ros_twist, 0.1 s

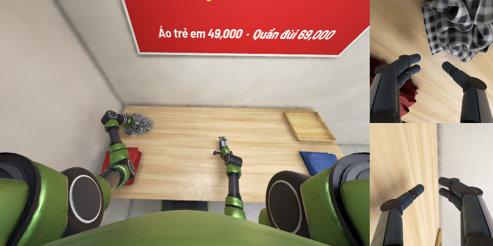R 488 -270 872, 95 4 -30, 30 2 95, 26, tips 0 -22 146, 12 21 147, -12 21 147. L 565 391 888, 0 0 -100, 58 -81 0, 40, tips 0 29 146, 12 -28 147, -12 -28 147. Base. Head 0 57. Camera 102 0 1719, 54 0 -84, 0 -100 0

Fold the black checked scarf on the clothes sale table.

right_twist: {linear: {x: 0.000, y: 0.000, z: 0.000}, angular: {x: 0.00, y: 0.00, z: 0.00}}
right_gripper: {position: 0.027}
right_thumb: {thumb_x: 0.000, thumb_y: 0.000, thumb_z: 0.000}
right_index: {index_x: 0.000, index_y: 0.000, index_z: 0.000}
right_middle: {middle_x: 0.000, middle_y: 0.000, middle_z: 0.000}
left_twist: {linear: {x: 0.001, y: -0.079, z: -0.002}, angular: {x: 0.01, y: 0.01, z: -0.04}}
left_gripper: {position: 0.040}
left_thumb: {thumb_x: 0.000, thumb_y: 0.000, thumb_z: 0.000}
left_index: {index_x: 0.000, index_y: 0.000, index_z: 0.000}
left_middle: {middle_x: 0.000, middle_y: 0.000, middle_z: 0.000}
cmd_vel: {linear: {x: 0.000, y: 0.076}, angular: {z: -0.01}}
head: {pan: 0.00, tilt: 0.00}
